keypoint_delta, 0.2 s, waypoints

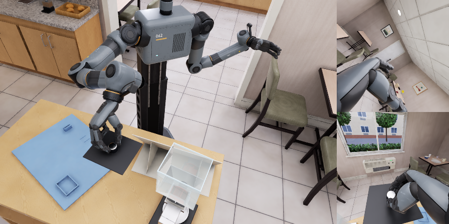R -133 599 414, 34 83 -45, -80 1 -59, 19, tips 17 31 123, 25 67 125, 6 65 124, -14 43 56. L 583 632 1092, -16 -13 -98, -99 -1 16, 96, tips 17 13 122, 29 -106 123, 6 -107 125, -18 -107 121. Base. Camera 1105, 5 73 68, 100 -7 0

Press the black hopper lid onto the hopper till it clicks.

R548479483488499488511498506t505531487i498480493m500484493r500500500 L501500500499500501499500501 B500500500
